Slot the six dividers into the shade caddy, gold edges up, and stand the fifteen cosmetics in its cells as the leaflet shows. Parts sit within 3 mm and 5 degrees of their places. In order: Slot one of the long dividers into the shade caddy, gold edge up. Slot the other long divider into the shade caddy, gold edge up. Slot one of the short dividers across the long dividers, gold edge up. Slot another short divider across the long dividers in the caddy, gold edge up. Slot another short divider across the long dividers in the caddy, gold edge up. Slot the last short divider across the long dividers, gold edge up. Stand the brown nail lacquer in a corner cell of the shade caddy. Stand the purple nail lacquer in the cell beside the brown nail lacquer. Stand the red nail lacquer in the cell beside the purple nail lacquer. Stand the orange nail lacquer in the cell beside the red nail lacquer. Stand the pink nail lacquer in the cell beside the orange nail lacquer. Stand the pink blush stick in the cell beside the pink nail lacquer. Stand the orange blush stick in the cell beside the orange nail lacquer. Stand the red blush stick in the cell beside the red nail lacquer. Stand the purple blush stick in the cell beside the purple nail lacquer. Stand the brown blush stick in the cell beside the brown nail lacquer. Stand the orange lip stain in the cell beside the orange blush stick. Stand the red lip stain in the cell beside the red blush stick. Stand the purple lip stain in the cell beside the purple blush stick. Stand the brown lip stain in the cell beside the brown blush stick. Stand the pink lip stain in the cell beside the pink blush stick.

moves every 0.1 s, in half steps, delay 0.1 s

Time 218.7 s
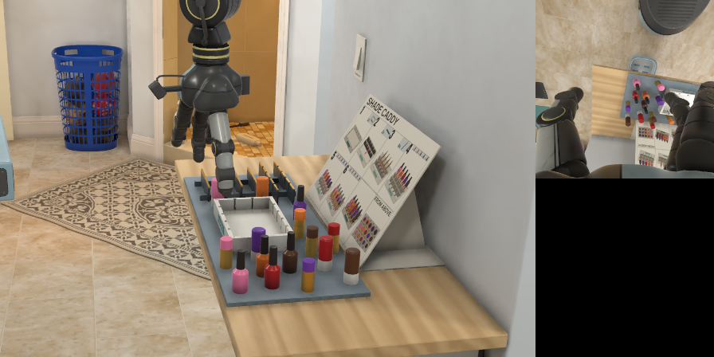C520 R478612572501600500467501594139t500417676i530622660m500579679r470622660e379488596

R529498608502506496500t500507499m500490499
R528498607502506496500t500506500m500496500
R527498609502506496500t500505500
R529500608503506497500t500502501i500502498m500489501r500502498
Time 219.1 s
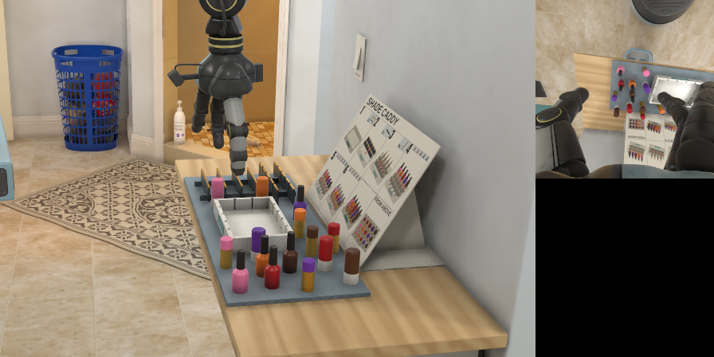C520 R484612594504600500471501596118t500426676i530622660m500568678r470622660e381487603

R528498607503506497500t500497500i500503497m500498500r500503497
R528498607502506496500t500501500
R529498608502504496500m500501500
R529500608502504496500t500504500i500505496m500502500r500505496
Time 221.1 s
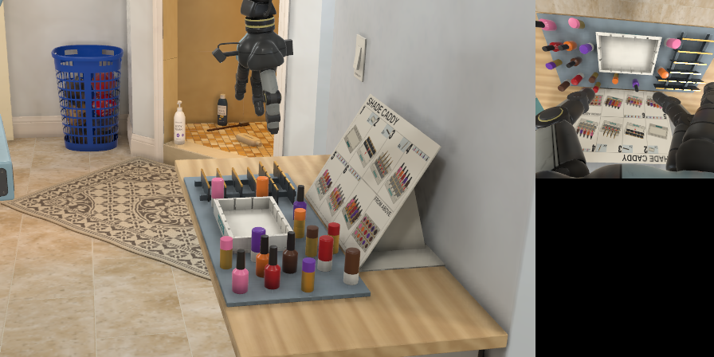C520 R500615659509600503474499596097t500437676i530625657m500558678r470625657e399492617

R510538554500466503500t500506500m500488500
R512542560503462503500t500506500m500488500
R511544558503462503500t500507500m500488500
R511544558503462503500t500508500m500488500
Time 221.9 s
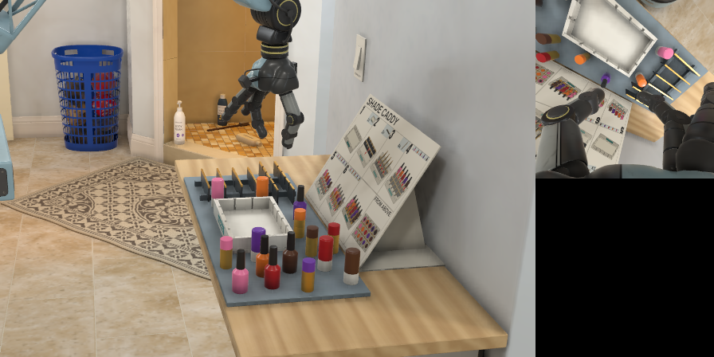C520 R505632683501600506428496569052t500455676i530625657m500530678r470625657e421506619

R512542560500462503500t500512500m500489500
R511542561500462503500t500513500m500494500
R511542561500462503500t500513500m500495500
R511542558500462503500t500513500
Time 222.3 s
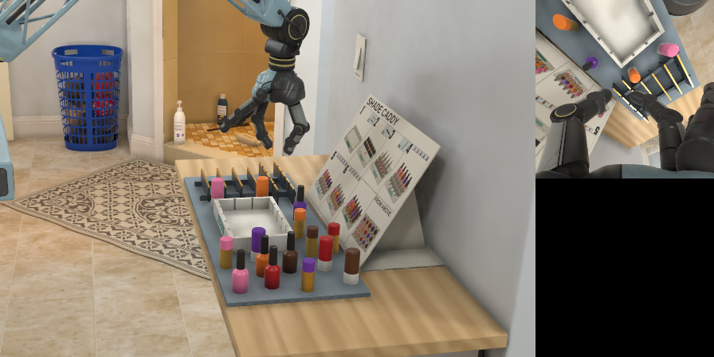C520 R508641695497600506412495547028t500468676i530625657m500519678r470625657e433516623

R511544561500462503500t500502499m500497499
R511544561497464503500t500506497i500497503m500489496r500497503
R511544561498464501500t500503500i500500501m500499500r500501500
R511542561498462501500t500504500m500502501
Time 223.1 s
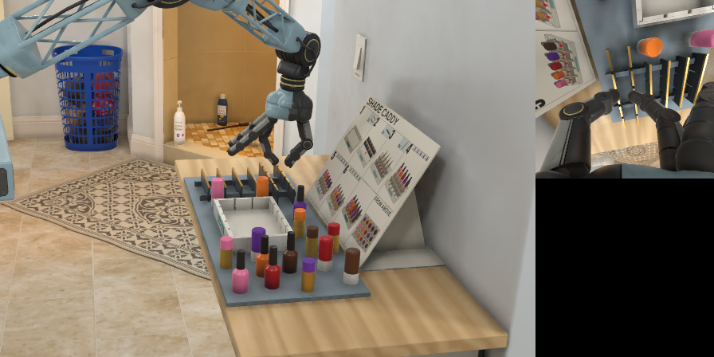C520 R512659719490600500401490496011t500480675i530623658m500514677r470622659e450540639

R507524533498478501500r500505496
R504518527500484500500r500503497
R505516519499488498500
R502510512499492498500
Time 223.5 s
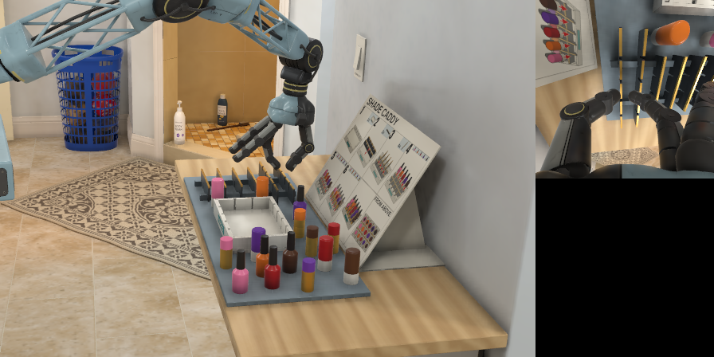C520 R513663726489599497402489481012t500481676i530623659m500516678r470625657e454548646

hold
hold
hold
hold
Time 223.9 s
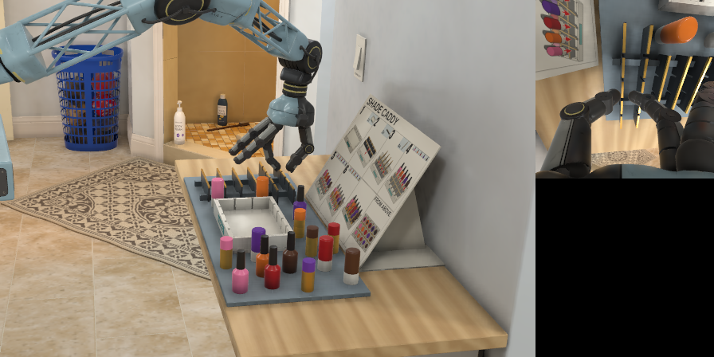C520 R513664727490599497403490478012t500481676i530623659m500516678r470625656e454549647

R503518500503500500500
R504536499t500501500i500502498m500499500e513526494
R503536497t500504500m500496500
R502520499
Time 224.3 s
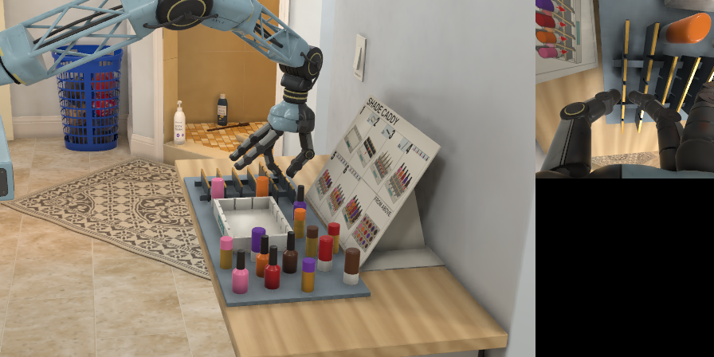C520 R514669727490599498403489478011t500481676i530623659m500516678r470625656e455552647

R497506500t500504500m500496500
Rt500504500m500496500
Rt500504500m500496500
R500496500t500504500m500496500
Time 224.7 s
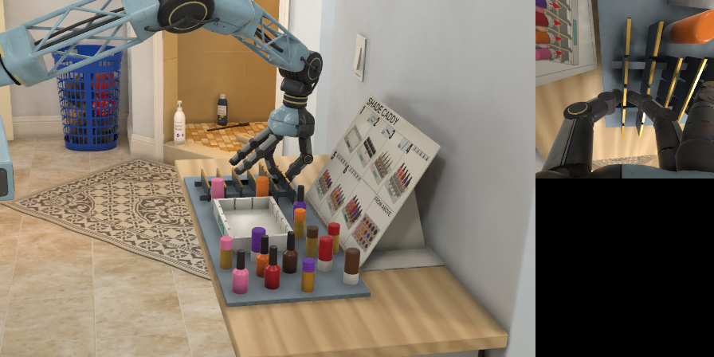C520 R514671727490599498403490478003t500485676i530622659m500512678r470625656e456553647

R500478500t500501499m500497498r500499501
R499456496t500505497i500499500m500490495r500495505
R495434475t500509495i500496504m500484492r500493506
R491428451501500502500t500510496i500493506m500484493r500493506
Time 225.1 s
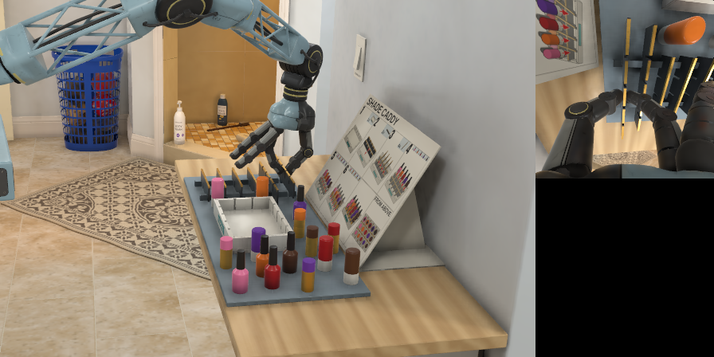C520 R514665726490599498403490478000t500487675i530620661m500510677r470623659e455551646

R485432425t500510496i500493505r500492506
R482446409i500493505r500492506
R480460400501500502500i500493505r500492506
R478470397i500493505r500492505
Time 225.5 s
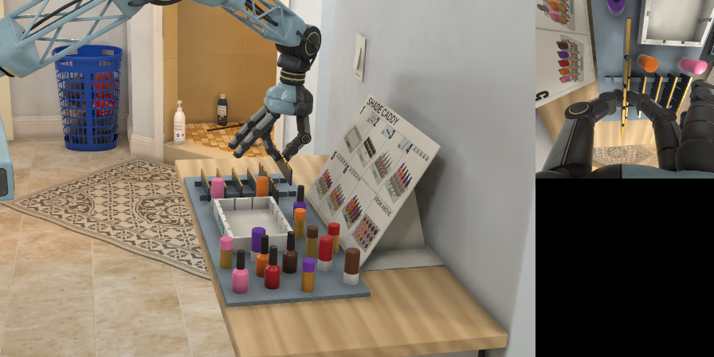C520 R511652710490600499403490478000t500487675i530611668m500509677r470613666e449538634

R478478394503500503500i500494504r500492505e468460413
R477486392i500498501r500493504e467466416
R478494391501500502500i500501499r500492504e465470420
R478500391501500502500i500499500e465474425
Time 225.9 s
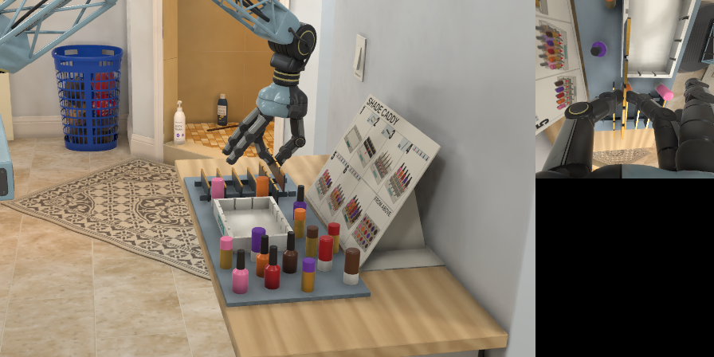C520 R506648688490599500403490478000t500487675i530606672m500509677r470604672e442528616

R479512396i500497502r500494503
R480522403501500502500i500495502r500494503
R484534423501500502500
R487540443
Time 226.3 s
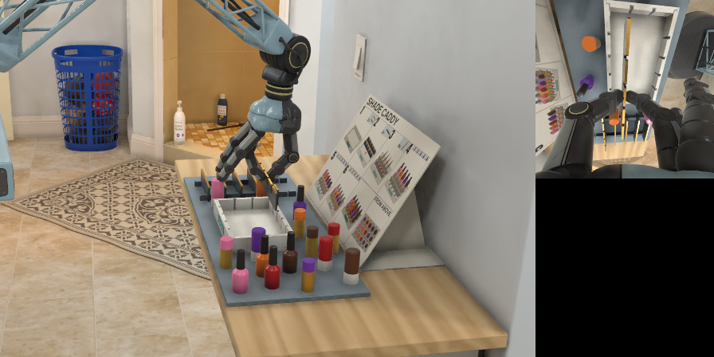C520 R502651667490599501403490478000t500487675i530602673m500509677r470597676e435524602

R495542468i500495502
R497536484i500494503
R499522496
hold
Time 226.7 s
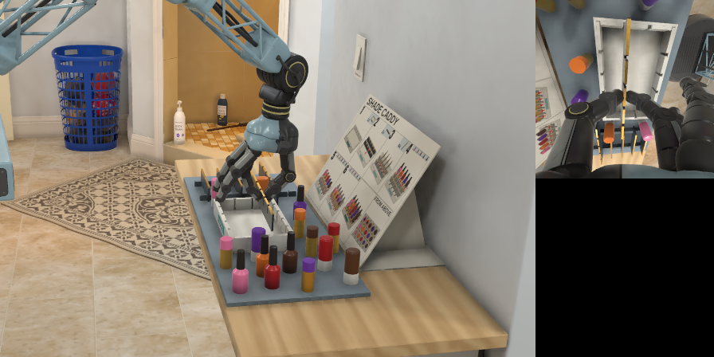C520 R500659660489599502403490478000t500487675i530597675m500509677r470595676e436526597

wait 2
R500500500
R498502501
R498506501499500498500
R500510500
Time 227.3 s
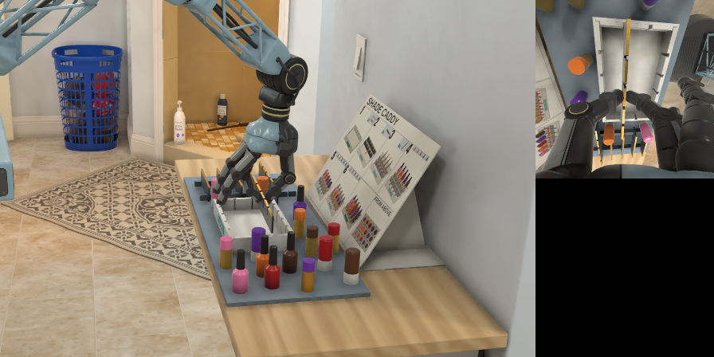C520 R500660660489599501403490478000t500487675i530595676m500509677r470595676e436527597

R502510499
R502508496
R501506494
R500508497
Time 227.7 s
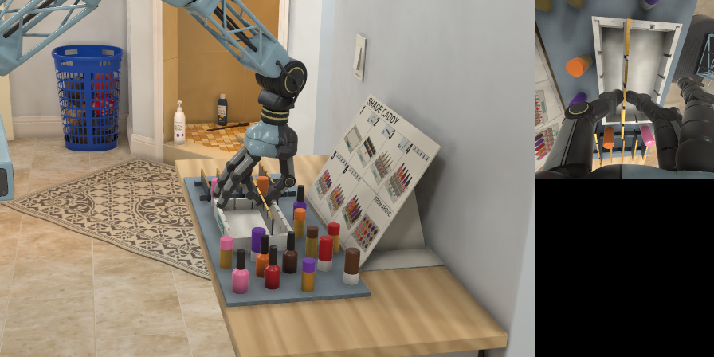C520 R501662660490599501403490478000t500487675i530595676m500509677r470595676e437527597

R500512500497500500500
R500512503
R500512503496500498500
R500510503
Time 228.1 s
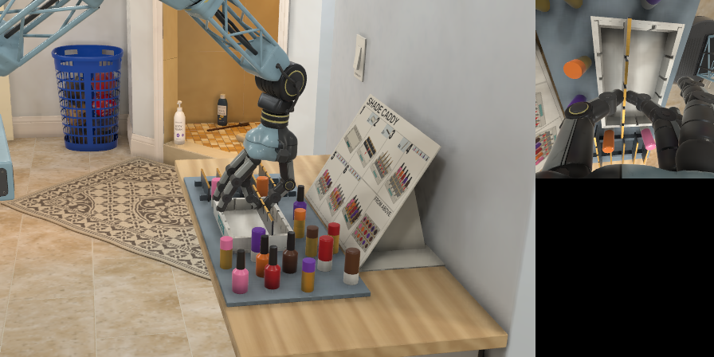C520 R501664660490599500403490478000t500487675i530595676m500509677r470595676e438528598

R500510503497500500500
R498512501
R498512501
R498512501499500498500
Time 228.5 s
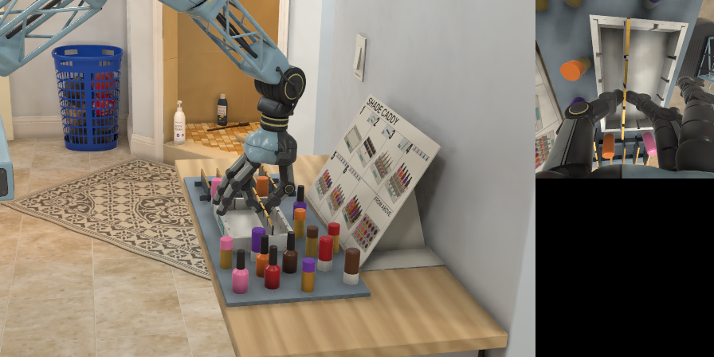C520 R501666660490599498403490478000t500487675i530595676m500509677r470595676e439529600

R498510501
R500506503497500500500
hold
R500500500
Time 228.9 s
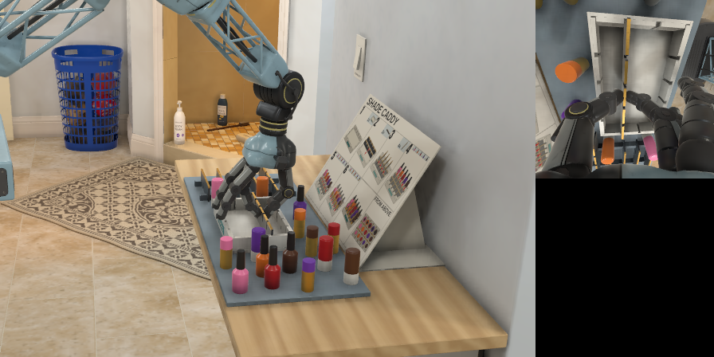C520 R500669660491600497403490478000t500487675i530595676m500509677r470595676e440530601

hold
Rt500508497m500488495
R500500500t500503499m500495498
R500502500t500499500m500501500
hold
Rt500499500
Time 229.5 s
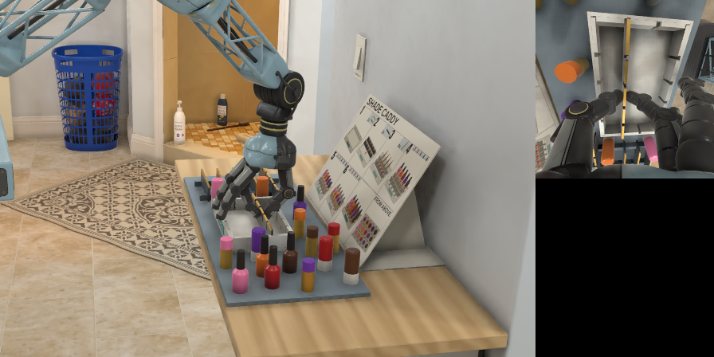C520 R500669661491599496403490479001t500486675i530595676m500511678r470595676e440530602

Rt500499500m500501500
R500498500t500497500m500502500
R500480500t500496500m500504500
R501460504m500503500
R501444530t500498500i500514492m500503500r500515492
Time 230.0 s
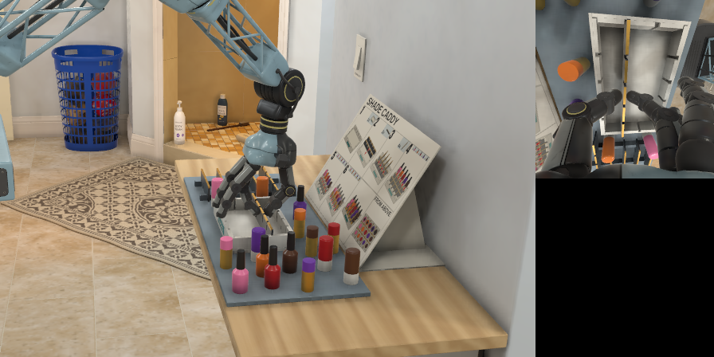C520 R501666661491599496403490479007t500483675i530595676m500514678r470595676e440529602

R503442564i500517491m500502500r500519489
R505454591t500499500i500520488m500502500r500519489
R505472604501500502500i500516489r500516489
R507486610i500512490r500512491
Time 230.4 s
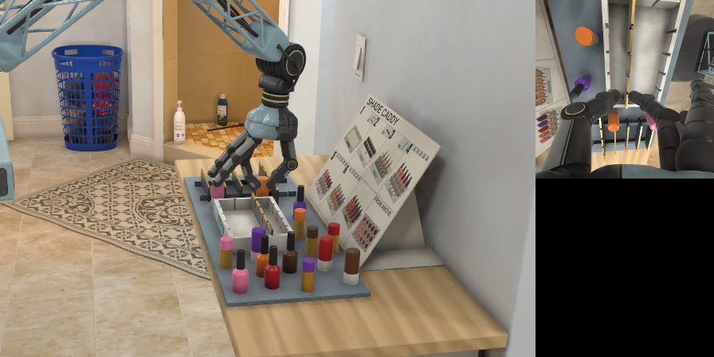C520 R501656675491599496403490479011t500482675i530614666m500516678r470615665e438525608

R507492613i500508493
R506498614r500504496
R506504611i500503498e529534567
R506512609
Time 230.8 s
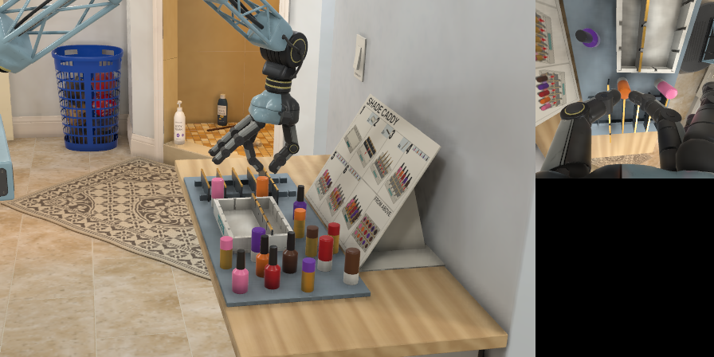C520 R502654698490599497403489479012t500481675i530623658m500517678r470623658e444529622

R506518606r500501499
R505524591502500499500
R504530574
R502530547
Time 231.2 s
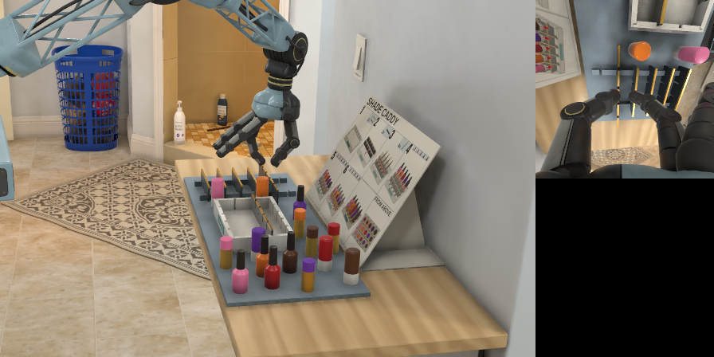C520 R504659719490599497403489479012t500481675i530625657m500517678r470624657e449538637

R502530527
R500520510
R500508503
hold
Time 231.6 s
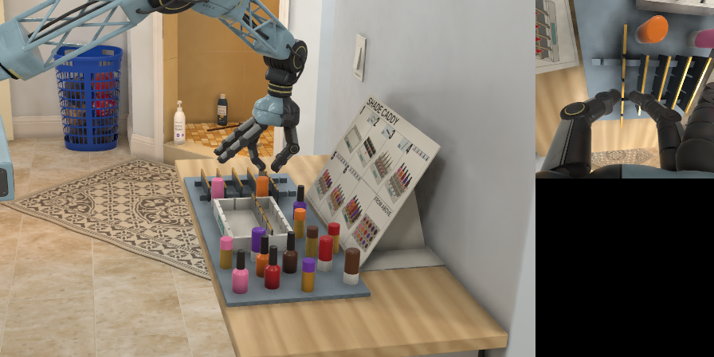C520 R504664724490599497403489479012t500481675i530625657m500517678r470624657e452543643

hold
R500520500
R500538500t500501500m500499500
R500536500t500504500m500496500
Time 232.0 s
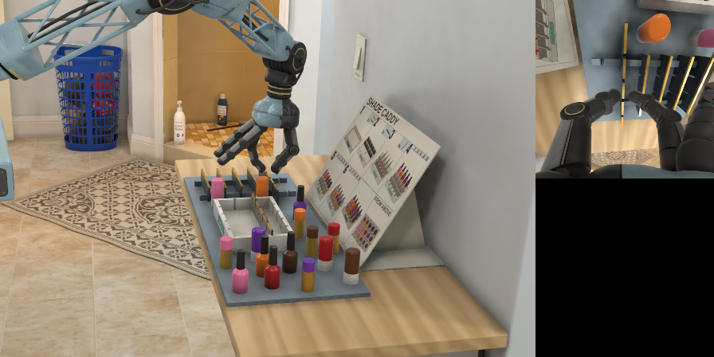C520 R504666724490599498403490479012t500481675i530625657m500517678r470624657e452544643

R502520499
R502508499t500504500m500496500
R500504500t500504500m500496500
Rt500504500m500496500
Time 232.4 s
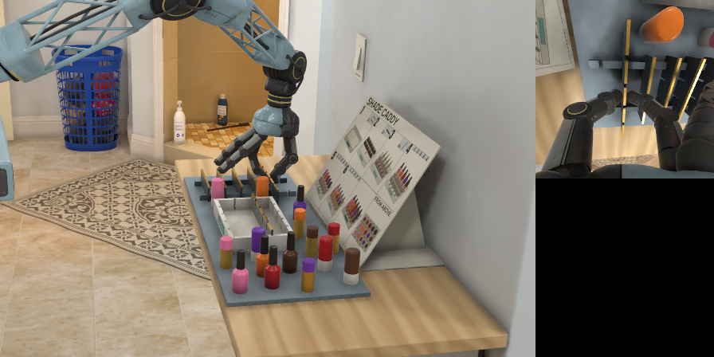C520 R504670724490599498403490479004t500485675i530625657m500513678r470624657e453546644

R499494498t500504500m500496500
R500476500t500501499m500497498
R502450499t500505497i500497503m500490495r500495504
R498420494t500509495i500493506m500484492r500493506
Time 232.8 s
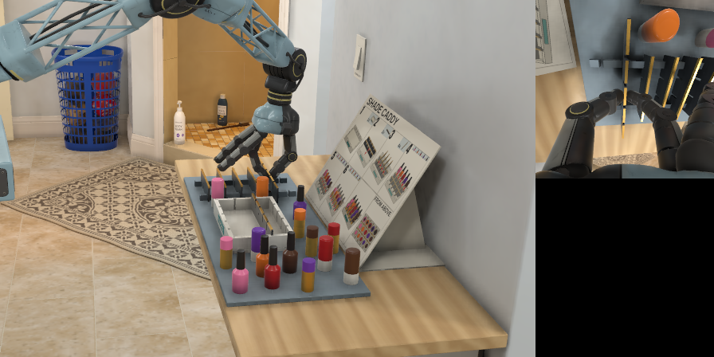C520 R504667724490599498403490479001t500487676i530625657m500511678r470624657e453545643

R496404483t500510496i500491507r500492506
R489414452501500502500i500492506m500485493r500492506e471446449
R483438419i500492506r500492506e470446426
R479462396503500503500i500492505r500492505
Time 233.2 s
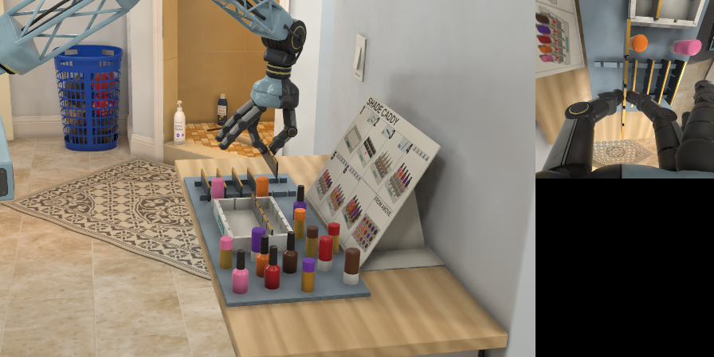C520 R503650718490600498403490478000t500488675i530615665m500510677r470615665e447535637

R477478390t500509496i500492505r500492505
R477492387501500502500i500492505r500492505
R476502385501500502500i500492505r500492505
R476508385503500503500i500492505r500492505
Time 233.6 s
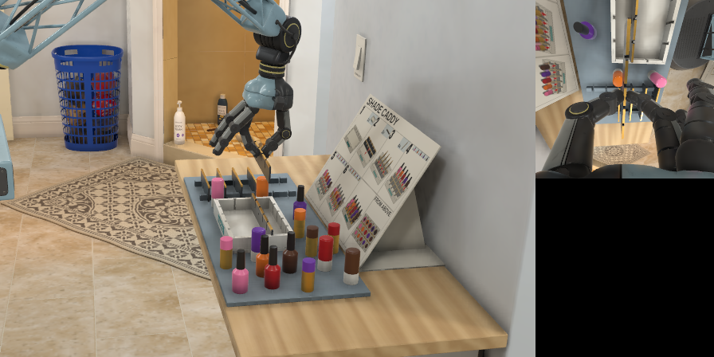C520 R498646695490600500403490478000t500488675i530606671m500510677r470605671e440524620

R477514387i500493503r500491504
R477522390501500502500
R476528395501500502500
R481534410501500502500i500497501r500499501
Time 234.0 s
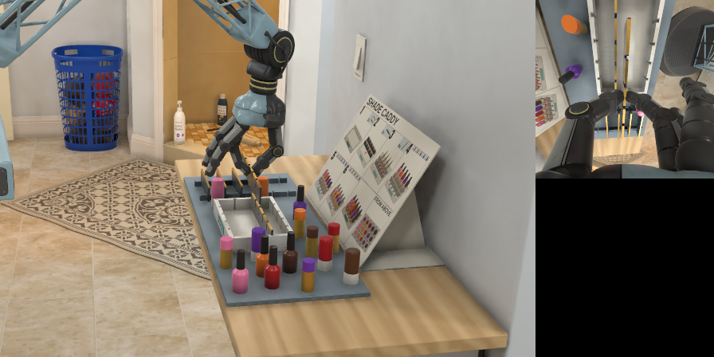C520 R493650671489599501403490478000t500488675i530597675m500510677r470595676e432519604

R486538432
R491540458
R496534480
R498522494500500500500
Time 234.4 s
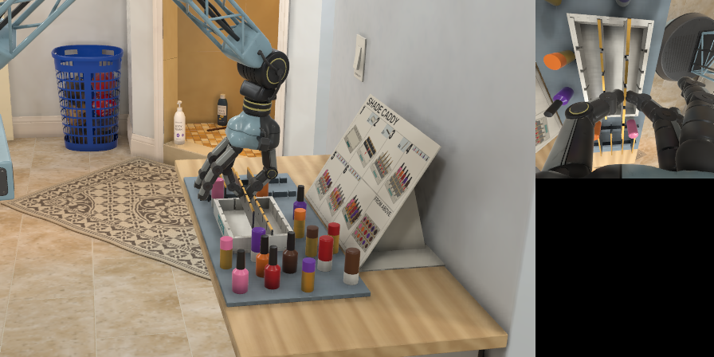C520 R490658658489599502403489478000t500488675i530595676m500510677r470595676e430520595

R499508498
hold
hold
hold
R498502501499500498500
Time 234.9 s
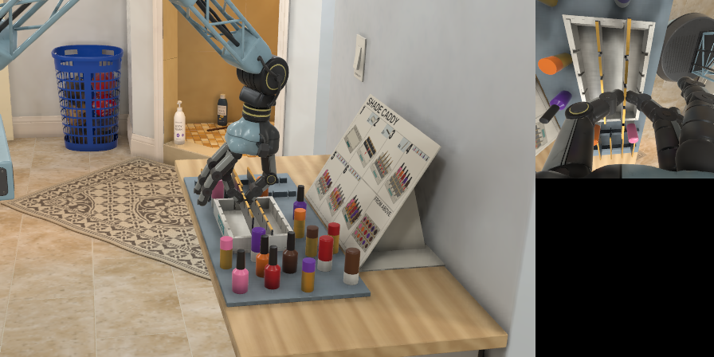C520 R490660658489599502403490478000t500488675i530595676m500510677r470595676e431521595

R498504501
R500508503499500498500
R500510500
R502508496
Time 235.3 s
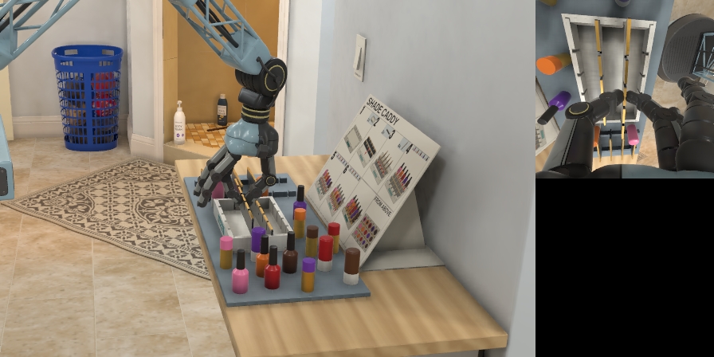C520 R490661658490599501403490478000t500488675i530595676m500510677r470595676e431521596

R502506493
R501508494
R499510498497500500500
R500512500
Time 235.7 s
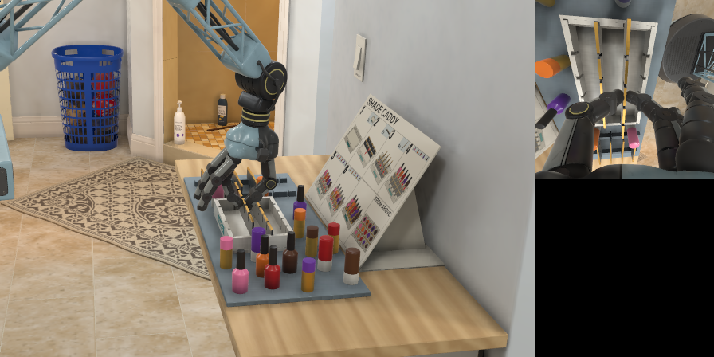C520 R490663658490599501403490478000t500488675i530595676m500510677r470595676e432522596

R501512502496500498500
R500512503
R498510501497500500500
R498510501497500500500
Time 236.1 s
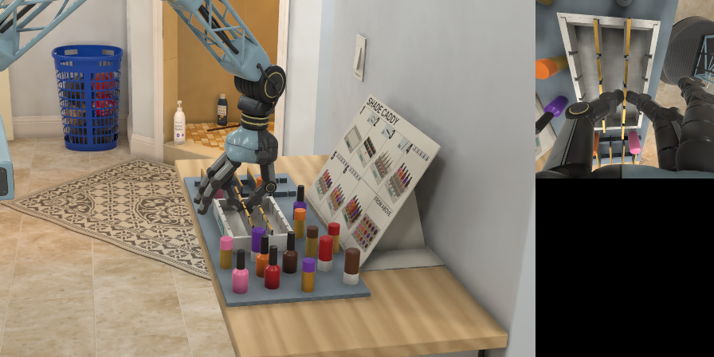C520 R490665658491600499403491478000t500488675i530595676m500510677r470595676e433522598

R500510500
R498512501
R500512500497500500500
R501510502
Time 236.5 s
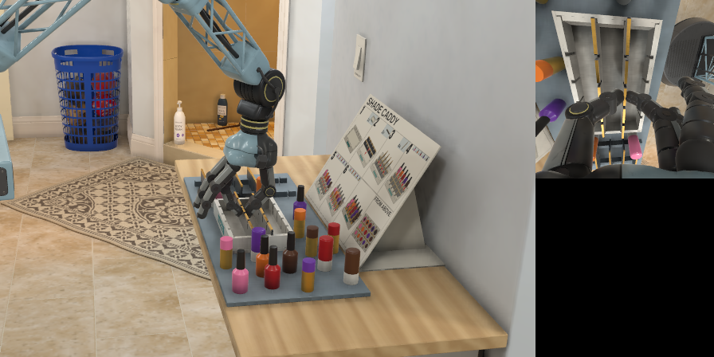C520 R490667658491600498403490478000t500488675i530595676m500510677r470595676e434523599

hold
hold
hold
hold
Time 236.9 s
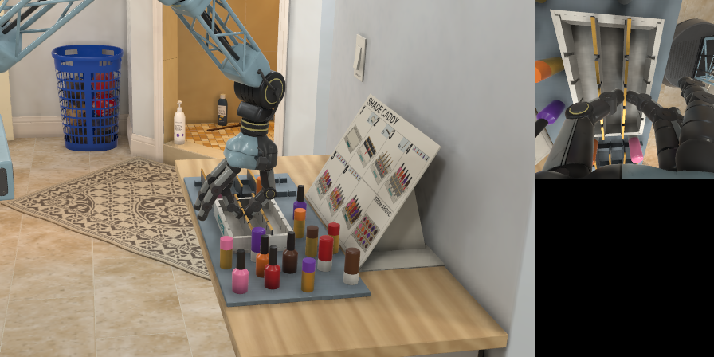C520 R490669658491600497403490479000t500488675i530595676m500510677r470595676e435524600

R500500500t500505498m500492497
R500502500t500501500m500499500
Rt500499500m500501500
hold
Rt500499500m500500499
R500498500t500499500m500501500
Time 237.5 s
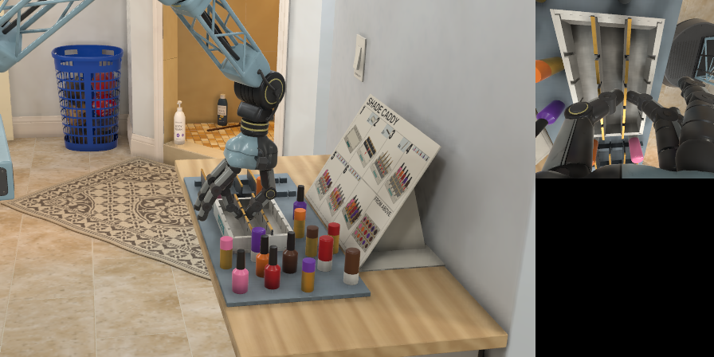C520 R490669658491600497403490479002t500486675i530595676m500512678r470595676e435524600

R500480500t500496500m500503500
R498458504t500496500m500503500
R491442530i500505498r500505497e478476505
R485442561t500498500i500517491m500502500r500517491e484476521
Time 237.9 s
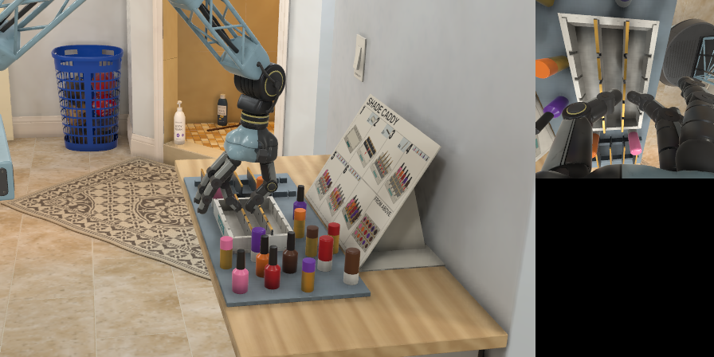C520 R490663659491600497403490479008t500483675i530595676m500514677r470595676e433522600

R478456587i500520489m500502500r500517491
R474472601i500519488m500502501r500516490
R472486605501500502500t500499501i500514490r500512491
R472492605i500509492r500510492
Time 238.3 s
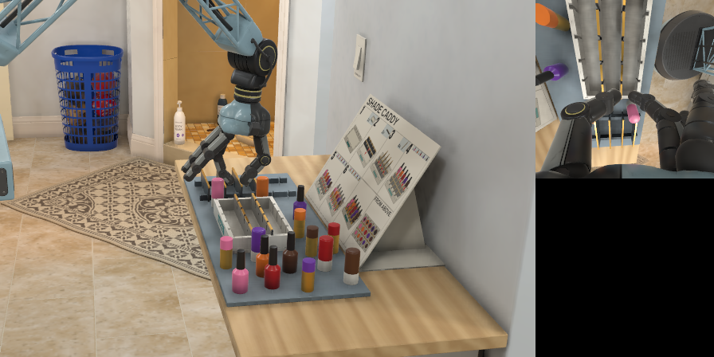C520 R485655677491600497403490479011t500482675i530617664m500516678r470614666e432518608

R471498607i500506495r500509493
R472504608
R474512604i500505496
R474518598i500502498r500501499
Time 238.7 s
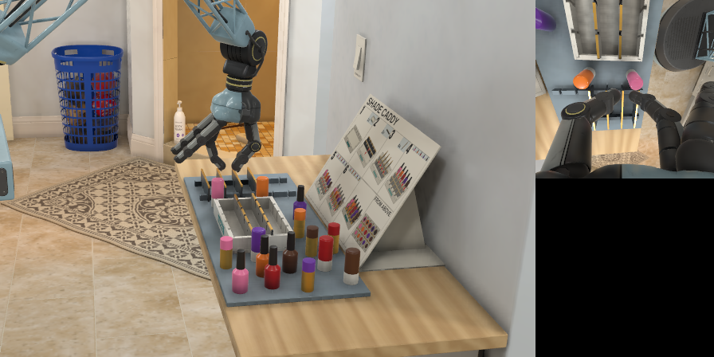C520 R480655700490599497403490479013t500481676i530623658m500517678r470623658e435519621

R477524583r500502498
R482530566i500501498
R490532542503500500500i500503497
R493528523r500503497
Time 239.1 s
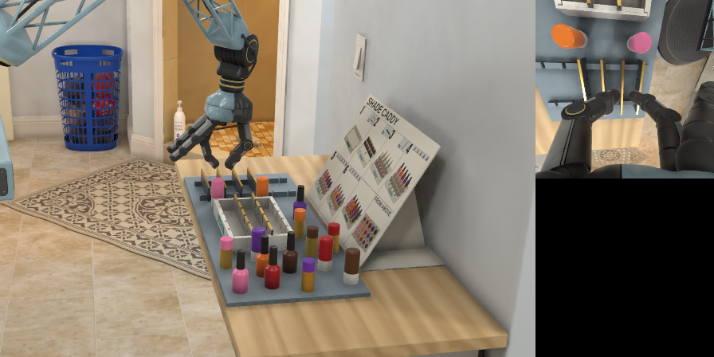C520 R475661716490599497403490479013t500481676i530621660m500517678r470623659e439524634

R496518508
hold
Ri500504496
hold
